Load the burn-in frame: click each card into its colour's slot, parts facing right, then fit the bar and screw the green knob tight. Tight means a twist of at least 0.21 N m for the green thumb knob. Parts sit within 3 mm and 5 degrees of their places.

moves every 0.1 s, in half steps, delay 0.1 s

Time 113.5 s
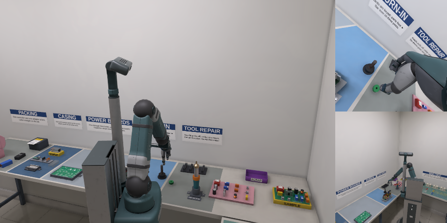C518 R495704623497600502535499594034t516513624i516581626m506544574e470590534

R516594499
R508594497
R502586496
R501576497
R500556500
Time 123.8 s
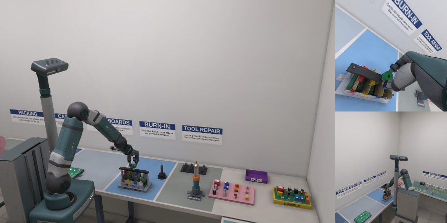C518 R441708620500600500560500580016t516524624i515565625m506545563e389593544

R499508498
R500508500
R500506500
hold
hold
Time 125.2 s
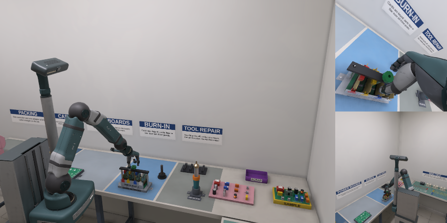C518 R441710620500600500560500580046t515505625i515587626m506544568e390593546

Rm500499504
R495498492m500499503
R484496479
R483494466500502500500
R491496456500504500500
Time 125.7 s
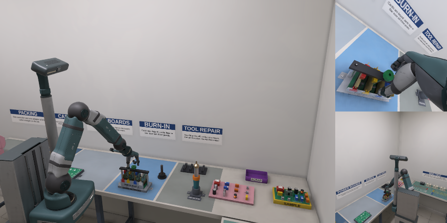C518 R439709618500600500560500580049t515502625i515590626m506543574e389592544

R497500457500506500500
R494502464
R486500471
R478500476i501494500
R470500486498496501500i502492501
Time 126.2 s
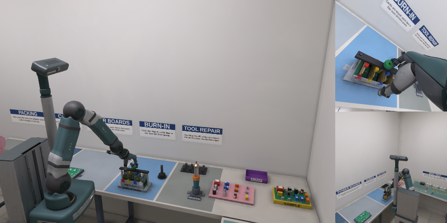C518 R437709608500600501563499578052t515502625i513596625m506543574e386590538

R466500498498494501500i503492501
R468500513500492500500i504494501
R474502526500490500500i505498501
R483502532i504503500
R496502535498494501500i503506500
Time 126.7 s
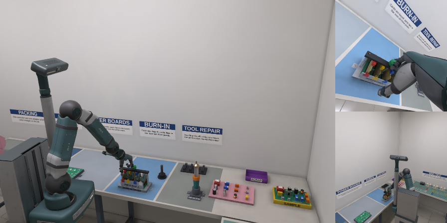C518 R431709608500600501560499580046t515502625i515583626m506543574e383589537

R507502533i501508500
R515502524i500511500
R521500510500502500500i500512499
R528500499500506500500i500510499
R530500488500508500500i498508499
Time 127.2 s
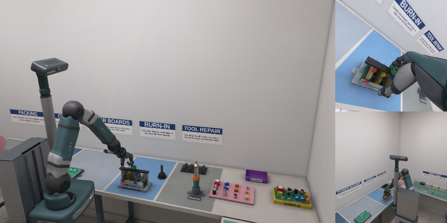C518 R432709614500600500558500582048t515502625i520588626m506543574e385590541

R529500479500508500500i496503499
R519500474502508499500i495498500
R508500471i495494501
R497500473i496491501
R485500476i497488501
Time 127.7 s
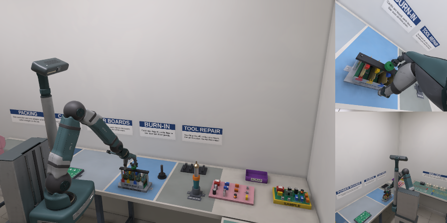C518 R437709610500600501562499578055t515502625i516602624m506543574e386590539

R473500484498498501500i499486502
R466500495498494501500i502486502
R467500511500492500500i503488502
R472502527500490500500i503494501
R483502532498492501500i503500500
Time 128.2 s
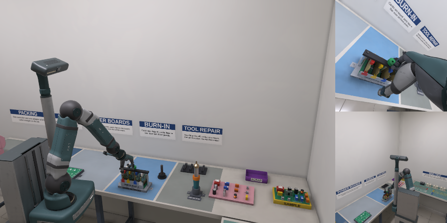C518 R432709606500600501561499579047t515502625i512585625m506543574e383588537

R495502534498494501500i502504500
R507500529i501507500
R517500523i501510500
R524502511502502499500i500513500
R531500500502506499500i498514499
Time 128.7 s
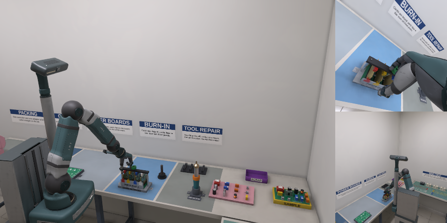C518 R431709613500600500557500582044t515502625i518580626m506543574e384590541

R532500487500508500500i496514498
R532502475500510500500i494507498
R521500470500508500500
R508498471500506500500i496495500
R496500474i498492501
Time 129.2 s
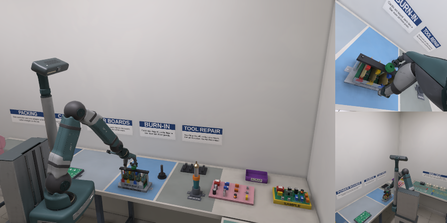C518 R437710611500600500561500579054t515502625i515601624m506543574e386590540

R485500476500500500500i499490502
R475500483500498500500i501489502
R469500496500494500500i503488503
R469500510500492500500i504489502
R469502527498490501500
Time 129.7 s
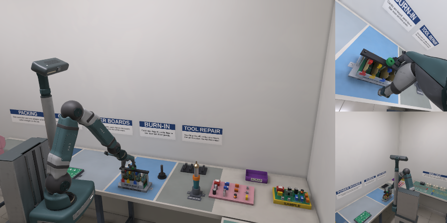C518 R434709606500600501562499578050t515502625i512592625m506543574e384589537

R479502534498490501500i504499500
R495500537i503504500
R508500531i502507500
R515502524i501510500
R522500512500502500500i499512499
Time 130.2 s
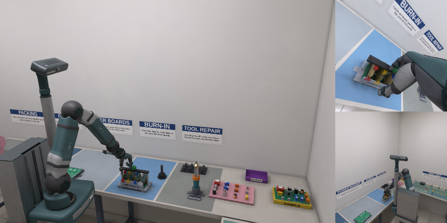C518 R430710612500600500557500582044t515502625i518580626m506543574e384590540

R528500499502506499500i499512499
R530500488502508499500i496511499
R530500476500508500500i494506499
R521500470500508500500i494499499
R510500470500506500500i496494500
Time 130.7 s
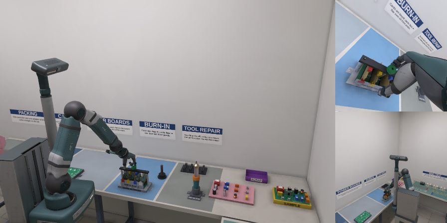C518 R436710612500600500560500580054t515502625i518600625m506543574e386591541

R497500473i498492501
R485500476i499490502
R479500482i501489502
R486500492500498500500i503488502
R493500500i504490501
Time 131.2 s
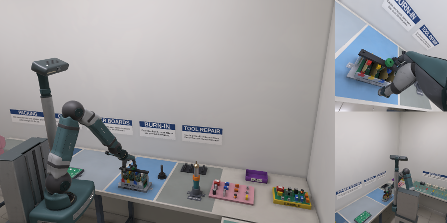C518 R435710606500600501563499578052t515502625i511595624m506543574e385589538

Ri504494501
hold
Ri503500501
Ri503502500
Ri502503500
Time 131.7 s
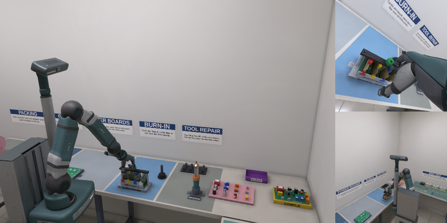C518 R434710606500600500562499578047t515502625i515585626m506543574e384589537

Ri502505500
Ri502506500
R496500505i502507500
R487502506500496500500i502508500
R478502509500494500500i502508499
R475502521500492500500i502509499
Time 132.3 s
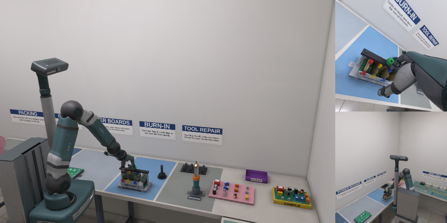C518 R433710606500600500562499579047t515502625i515586626m506543574e384589537

R480502529498492501500i502509499
R491500534498494501500i501511499
R501500535500496500500i501513499
R510502531i500515498
R517502520i499513498
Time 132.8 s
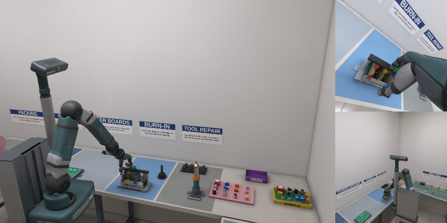C518 R429710611500600500558500582048t515502625i518587626m506543574e384589540

R523500507500502500500i499508498
R525500498500506500500i498502499
R524500489500506500500i498494501
R521500482500506500500i498491501
R517498478500506500500i498490502
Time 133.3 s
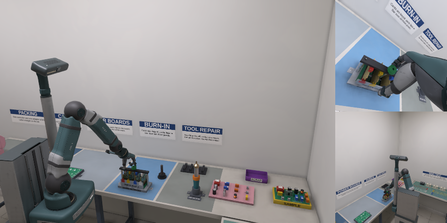C518 R435710613500600500560500580054t515502625i516600624m506543574e386591542

R509500473500506500500i497489501
R498500471i497487502
R488500474i499486502
Ri501486502
Ri503488501
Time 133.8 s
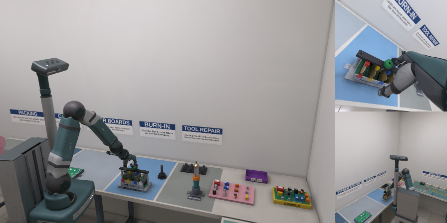C518 R437710608500600500563500578051t515502625i512594625m506543574e386590539

hold
Ri503498500
R498500497i503500500
R499500487500502500500i503502500
R502500485i502502500
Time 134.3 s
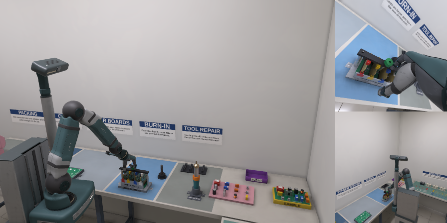C518 R436710607500600500563500578046t515502625i515584626m506543574e386589538

R519500512500502500500i500504500
R532500546500498500500i499505500
R523502573500494500500
R505502575500490500500i499502500
R497500547
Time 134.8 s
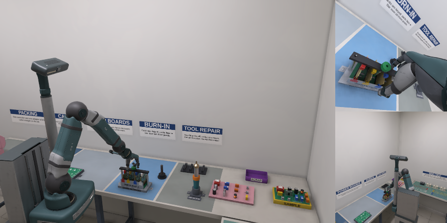C518 R441710614500600500562500578049t515502625i516590626m506543574e389592543

hold
hold
R500500500t500499500
Rt500503500i500497500
R500500500
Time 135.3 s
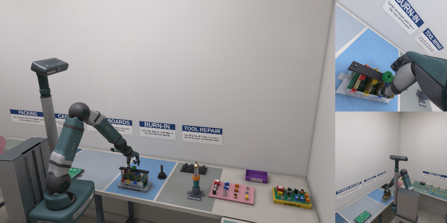C518 R440710619500600500560500580049t515502625i515590626m506543574e390594546

Ri500497500
Rt500503500i500497500
Ri500497500
Rt500503500i500497500
Rt500503500i500496500
Ri500496500
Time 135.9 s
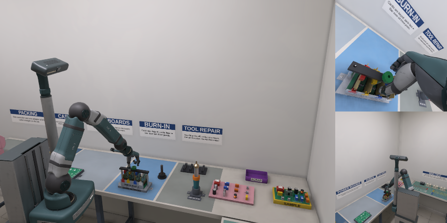C518 R440710620500600500560500580042t515507625i515584626m506543574e390594546

Rt500502500i500496500
Rt500503500i500496500
Ri500495500
Rt500503500i500495500
Rt500503500i500494500
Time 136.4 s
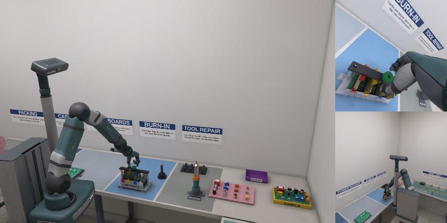C518 R440710620500600500560500580034t515511625i515578626m506543574e390594546

Rt500504500i500494500
Rt500504500i500494500
Rt500504500i500494500
Rt500505500i500494500
Rt500505500i500493500
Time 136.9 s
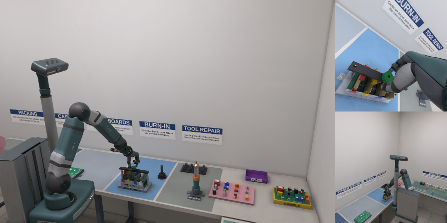C518 R440710620500600500560500580025t515516625i515569626m506543574e390594546

Rt500506500i500493500
Rt500506499i500498499
Rt500506500
Rt500502500i500494499
Rt500507499i501487498m500500499
Rt501513497i503481495m500500497
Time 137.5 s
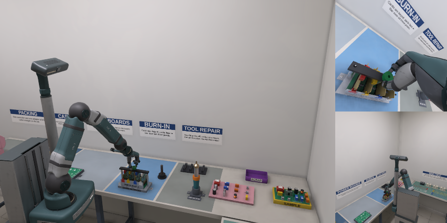C518 R440710620500600500560500580017t515523625i515566626m506543574e390594546

Rt501516496i503480493
Rm500500497
Ri503481494m500500497
Rt502516496m500500497
Rm500500497
hold
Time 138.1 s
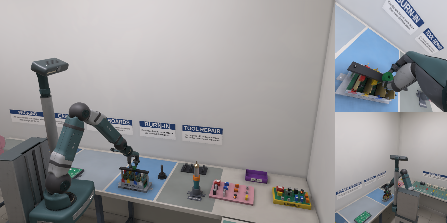C518 R440710620500600500560500580015t515523624i515564626m507544569e390594546

R499500498m500500497
hold
Rm500500497
hold
hold
Rm500501498
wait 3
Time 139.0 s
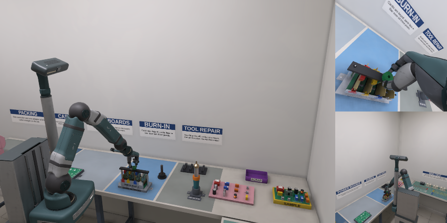C518 R440710620500600500560500580016t515524624i516564626m507545563e390594546

hold
Rt501514497i502486496m500500501
Rt500500499i500500499m500500502
Rt499495500i500505500m500500503
Rt495496500i504503500
Rt489499500i510500500m500500502
Rt485504500i514495500m500500502
Rt487507500i513493500
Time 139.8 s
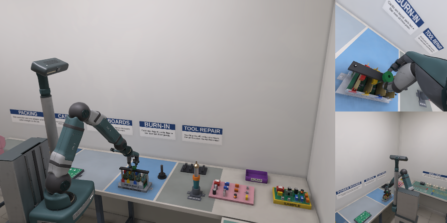C518 R440710620500600500560500580021t510520624i520568626m507545566e390594546

Rt495509500i506491499m500500502
Rt505513500i497487498
Rt511517498i491484495
Rt514511499
hold
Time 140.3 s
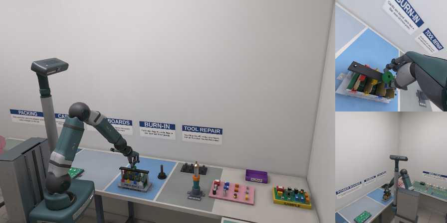C518 R440710620500600500560500580007t500530625i530558626m507544568e390594546

Rt514511498i493487495m500500501
Rt514512498i492487495
Rt515513497i492487494
Rt516514496i493486494
Rt516515496i494485494
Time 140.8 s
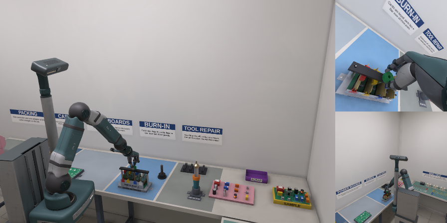C518 R440710620500600500560500580010t503527624i525561627m507544569e390594546

Ri495484494
Rt515517496
Rt511499500i496501500
Rt510496500i497504500
Rt509495500i498506500
